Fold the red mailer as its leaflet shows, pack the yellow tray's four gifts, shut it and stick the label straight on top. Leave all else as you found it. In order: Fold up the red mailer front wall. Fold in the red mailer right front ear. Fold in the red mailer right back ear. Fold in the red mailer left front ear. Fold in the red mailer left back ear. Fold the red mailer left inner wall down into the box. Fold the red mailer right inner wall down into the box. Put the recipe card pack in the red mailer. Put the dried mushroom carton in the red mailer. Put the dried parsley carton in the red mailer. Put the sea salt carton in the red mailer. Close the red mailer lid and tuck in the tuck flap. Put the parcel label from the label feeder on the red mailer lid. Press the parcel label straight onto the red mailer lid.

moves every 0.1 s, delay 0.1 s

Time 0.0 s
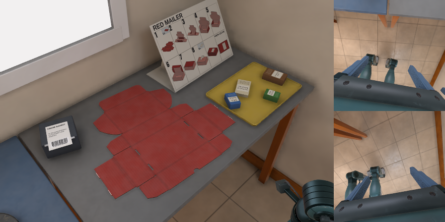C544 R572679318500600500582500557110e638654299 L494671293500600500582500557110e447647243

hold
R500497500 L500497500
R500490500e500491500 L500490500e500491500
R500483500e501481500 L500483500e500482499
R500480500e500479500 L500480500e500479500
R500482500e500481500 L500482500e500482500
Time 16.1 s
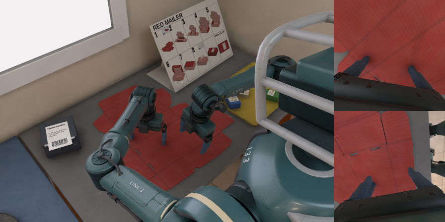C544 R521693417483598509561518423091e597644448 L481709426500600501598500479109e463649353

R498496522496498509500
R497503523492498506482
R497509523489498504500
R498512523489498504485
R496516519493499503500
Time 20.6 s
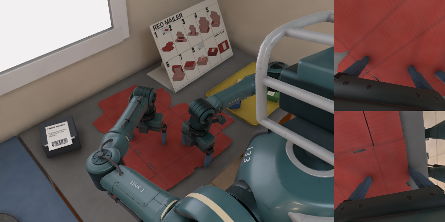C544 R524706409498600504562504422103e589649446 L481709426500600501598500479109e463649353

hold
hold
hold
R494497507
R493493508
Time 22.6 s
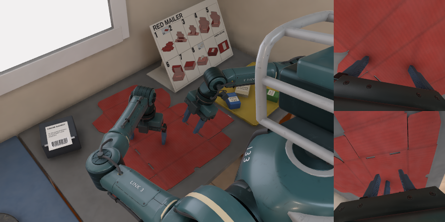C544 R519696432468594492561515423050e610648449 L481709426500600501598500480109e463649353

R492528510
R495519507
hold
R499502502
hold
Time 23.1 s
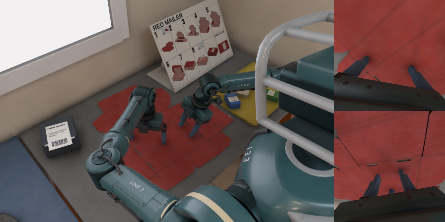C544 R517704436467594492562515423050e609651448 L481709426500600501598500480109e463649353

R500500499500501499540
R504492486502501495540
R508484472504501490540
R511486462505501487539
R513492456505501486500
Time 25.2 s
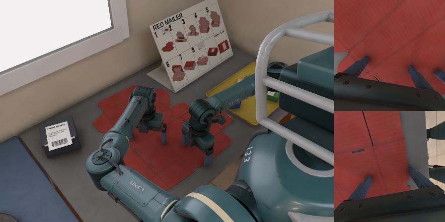C544 R524707410498600503563504423103e590650446 L481709426500600501598500480109e463649353

R495499507
R495496507
hold
R495498506
hold
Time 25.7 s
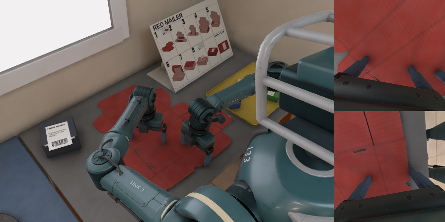C544 R524706410498600503563504423103e590649446 L481709426500600501598500480109e463649353

R495499506
R495499507
R494496508
R493493509
R493491510502501502506
R492489511502501502500
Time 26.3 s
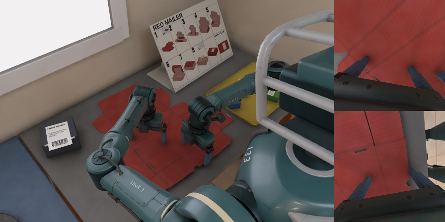C544 R524704410498600503564504423104e589648446 L481709426500600501598500480109e463649353

R490487512
R489485514502501503500 L501521497
R496484513502500507500
R498480518504499513488
R499481520504498514500
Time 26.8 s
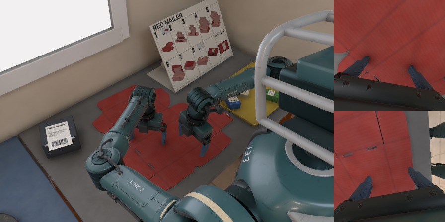C544 R521696416489599507562512423096e594644448 L480709426500600501598500480109e463648353

R499487520501498513483
R498495521496498509500
R497503523492498506481
R497508523489498504500
R498512522489499504484
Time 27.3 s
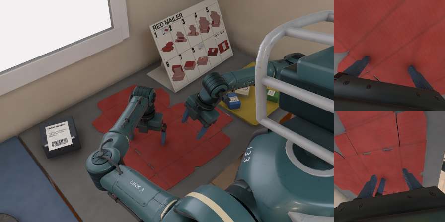C544 R520692427470596501562520424062e608645449 L480709426500600501598500480109e463648353

R496516519493499503500
R493520515497499501500
R492525512499500500500
R492528510
R495519507
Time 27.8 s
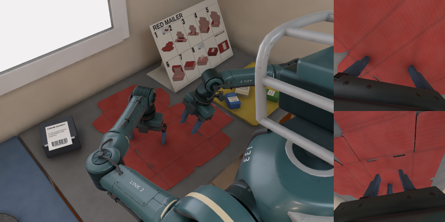C544 R517701435467594492562515423050e609650448 L480709426500600501598500480109e463648353

hold
hold
hold
R504492487502500494540
R509484471504501489540
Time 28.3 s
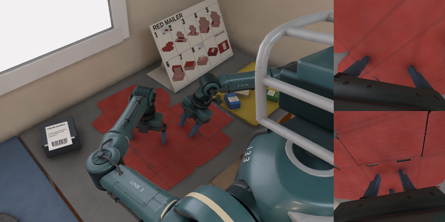C544 R518702432472596494563513423059e608650448 L480709426500600501598500480109e463648353

R511486460505501487540
R513493456505501487536
R513495455505501487500e468490498
R512498458505501487500
R508512474503501491500
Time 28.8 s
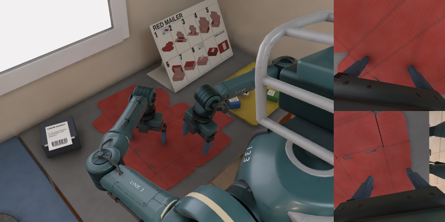C544 R525698410493600504563507423100e592645447 L480709426500600501598500480109e463649353

R503526492
R500527501
R498519501
R498509501
hold
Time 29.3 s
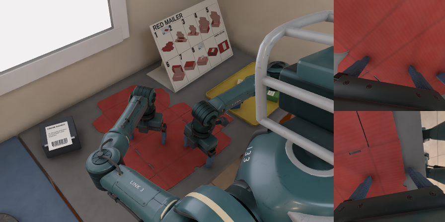C544 R526707408497600504563505423100e590649446 L480709426500600501598500480109e463649353

hold
R495504505 L501523497
R492503509 L501525497
R490502512
R491502511
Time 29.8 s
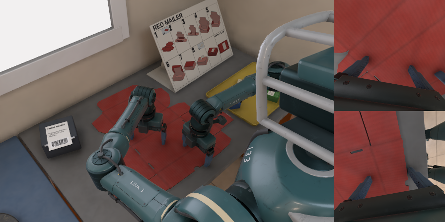C544 R524707410498600503564504423102e590649446 L480709426500600501598500480109e463649353

R493502509
hold
R494499508
R494497508
R494496508502500502507
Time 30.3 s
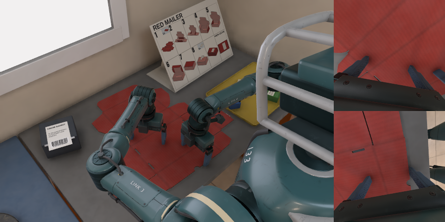C544 R524707410498600503564503423104e589649446 L480709426500600501598500480109e463649353

hold
R494499508502501502500
hold
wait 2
R494498508
R494496508
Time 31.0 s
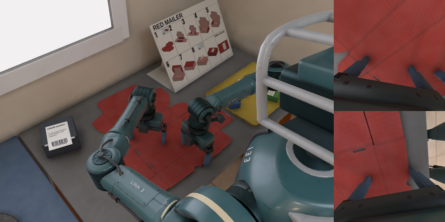C544 R524706410498600503564504423104e589649446 L480709426500600501598500480109e463649353

R494496508
hold
hold
hold
R494497508
R494496508
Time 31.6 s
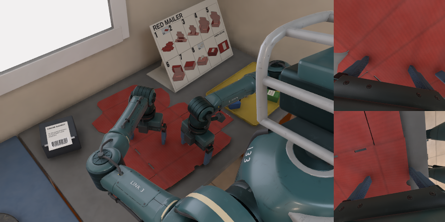C544 R524705410498600503564504423104e589648446 L480709426500600501598500480109e463649353

R494497508
R494498508
hold
hold
R494497509
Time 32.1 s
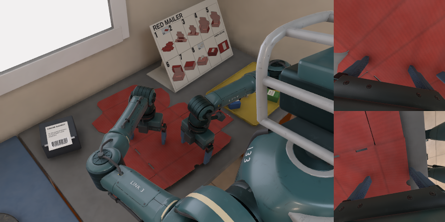C544 R524704410498600503564504423104e589648446 L480709426500600501598500480109e463649353

R493495509
R493496509
hold
hold
R494496509
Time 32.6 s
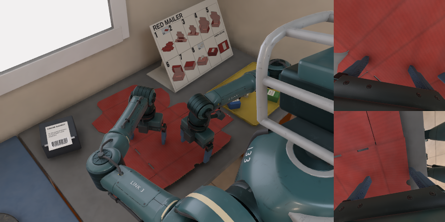C544 R523703411498600503564504423104e589647446 L480709426500600501598500480109e463649353

R493493509
R496496505
hold
hold
hold
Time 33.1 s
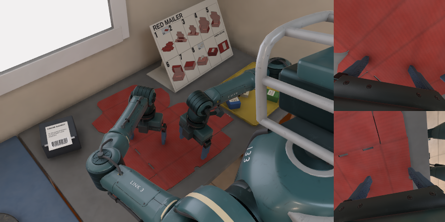C544 R522700413496600505563506423101e589646446 L480709426500600501598500480109e463649353

R505504497500504500500
R511508493500507499500
R511512493500507499500
R507515495500505499500
R503515498500503500500
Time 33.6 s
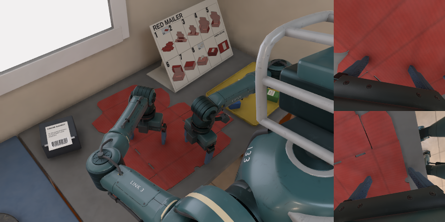C544 R526705409497600506556506417101e591649446 L480709426500600501598500480109e463649353

R499512502500501500500
R497506505
R494504508
R492503510
R492503511
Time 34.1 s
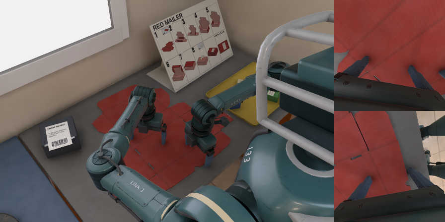C544 R525707411498600505555505417101e591650446 L480709426500600501598500480109e463649353

R494503508
R495502507
R495499507501501502500
R495496508500501504500
R495495508497501508500
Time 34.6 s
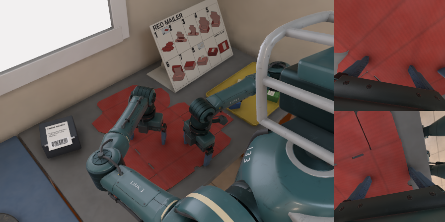C544 R525706411496600502556504417104e591649446 L480709426500600501598500480109e463649353

R495497508494500512506
R494499508491500514500
R494499508491500514500
R494498508493499515500
R493497507496497516500
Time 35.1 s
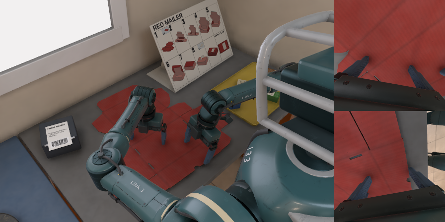C544 R524704412472595486556505418100e607652447 L480709426500600501598500480109e463649353

R494497504501494512500
R496496500506493508500
R496495500508494506500
R497496501507496505500
R498498501504498503500
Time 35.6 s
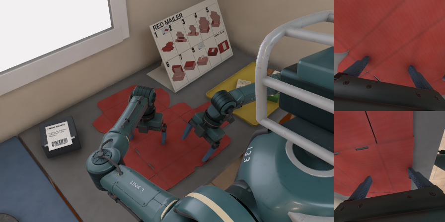C544 R522702412461592492563520425100e612653447 L480709426500600501598500480109e463649353

R499501501501499501500
hold
hold
R500494502501493498500 L501503496499501502491
R501488502503487497500 L501483494e494488497
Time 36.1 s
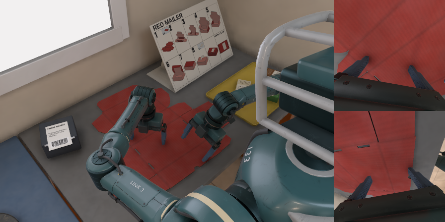C544 R522701412461592492566522428100e612652448 L481709425500600500598500480105e463649353

R504487503504484497500 L502472487500495501500e488484491
R508491504505482498500 L503474479501488500500
R510497506505482497500 L503488473500484499500
R510499507504482497500 L503496471500483499500
R511500507504482497500 L504500469500482499500
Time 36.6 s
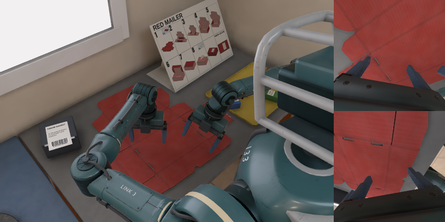C544 R526697415469594488587523456100e613647449 L482699414500600501600500501100e455645344

R511501507505482497500 L504500469500482499500
R511501507505482497500 L504500470500482499500
R511501507504482497500 L503500470500482499500
R511501507504482497500 L504500469499482499500
R511501507505482497500 L504500470499482499500e490500476
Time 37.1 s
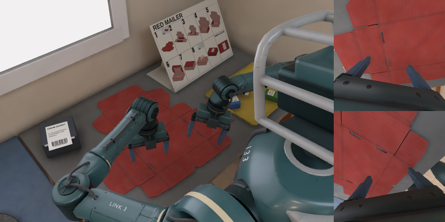C544 R532697418478597487597521490100e615644449 L485699397501600501594498535100e448647331

R511501508505482497500 L504500470500482499500
R511500508504482497500 L503501470500483499500
R511500508504482497500 L503506471500485498500
R511500507505482497500 L503512474500487499500
R511501507505482497500 L502520485500492499500
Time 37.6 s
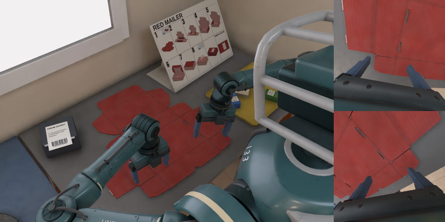C544 R539696423488599490595514529100e617642449 L487702380503600503578496563100e445648317

R512501508505482497500 L501524495
R511501509505482497500 L501521500
R510502508505482497500 L501515501
R509506507504483497500e500496500 L500509501
R508511506504485497500 L500506501500500500500
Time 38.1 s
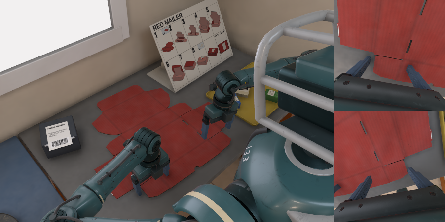C544 R544698427495600496582507557100e619640449 L487709380503600502577497563100e445652316

R504518504502491498500
R502524501
R500522499
R499516499
R499508500
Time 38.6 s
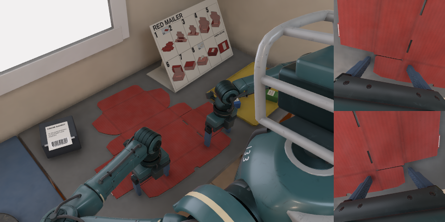C544 R546707428497600497577504564100e618643449 L487709380502600502577497563100e445652316

hold
hold
R496502496 L504503503
R493501492 L508500504
R492501492 L508500505
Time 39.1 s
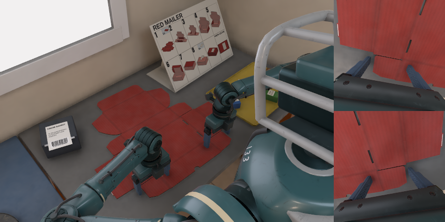C544 R544707426498600498577503564100e617644449 L489709381503600502577497563101e446653317

R494501494 L506500504
hold
R498501495 L503500501
R500501486499501501500 L505500492501501499500
R503501476 L507500482
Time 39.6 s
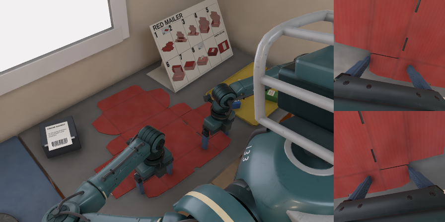C544 R544707424498600498577503563102e615644449 L490709380502600502577497563102e446653317

R504501470499501501500 L508500478501502499500
R504500469499501501500 L508500477e497497484
R505500469499501501500 L508500477e497496484
R504500472499501501500 L507501479500501499500
R504500483 L503500486
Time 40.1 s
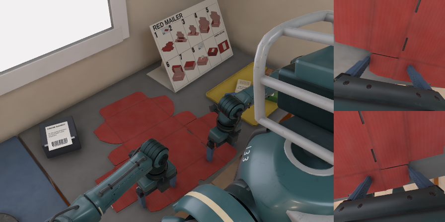C544 R548707409498600499579503561102e613646449 L493709366502600502579497562102e444652308

R503499495 L500499493500501499500
R502493500 L498494497
R501487501499501501500 L498487500500501500508
R499483499500507501500 L498481510500504500500
R496482497500512501500e496491502 L497479520500508500500
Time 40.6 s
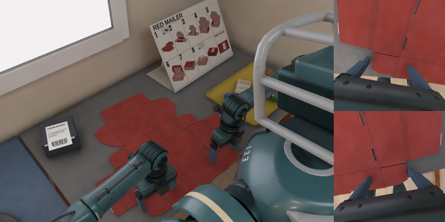C544 R548702408496600498581504558100e614644449 L492704367503600502581496559108e443649307

R494487494500516502500e492493501 L496485527500513501500
R492493493500518503500 L496494530500516501500
R492497492500519503500 L496498531500517501500
R492497491500519502500 L495498532500517501500
R492497491500519502500 L495498532500518501500
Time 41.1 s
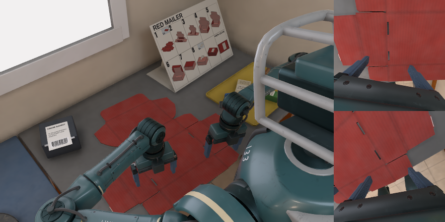C544 R544698404491600501597508525100e609644449 L489699385502600501595498531108e445647321

R491498492500519503500 L496498531500518501500
R491499492501519503500 L496498531500517501500
R492498492501519503500 L496498531500517501500
R492498492500519503500 L495498531500517501500
R492498492500519502500 L495499531500517502500
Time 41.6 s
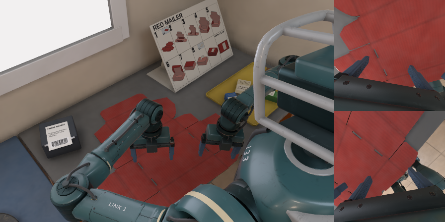C544 R540697400487599506598513489100e601646449 L486698402500600500600500498108e450646335

R492499492500519502500 L496504528500517502500
R492499492500519503500 L497508523500516501500
R492498492500519503500 L498507514501510500500
R492498492500519503500e483502496 L499503505501504500500
R492499491500519502500e481501496 L500500500e499496500
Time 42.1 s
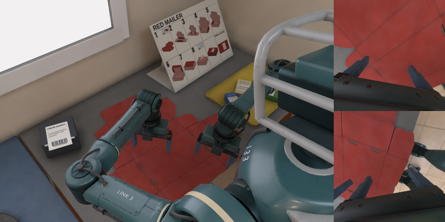C544 R535696395485598511587518454100e592648447 L485701410499600500598501478108e454646342

R492499492500519502500
R492499492501519503500
R493501492501519503500
R495505494500519502500e487504495
R497507497500517502500e490496497
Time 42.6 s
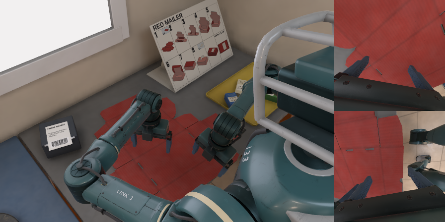C544 R532697392486598516567521429100e583651443 L485701410499600500598501478108e454645342

R499505499500510502500e496494500
R500502500500504501500e499495501
Re500500500
hold
hold
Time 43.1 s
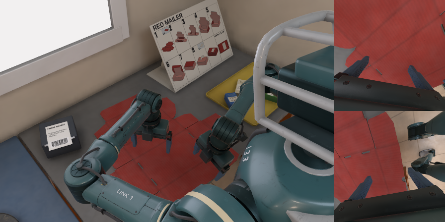C544 R532698391486597518559523423100e581649443 L485701410499600500598501478108e454645342

hold
hold
R500499499
R501499499
R501499499
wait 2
R499508500 L499510500
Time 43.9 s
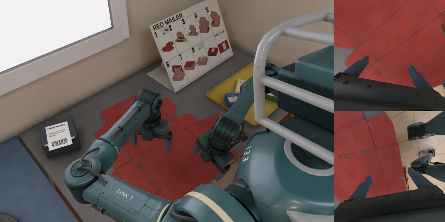C544 R532698391486597518559523423100e581649443 L485701410499600500598501478108e454645342

R497516501 L498520501
R497521503 L499523501
R498522503 L499519500
R499514502 L500518500
L499519500
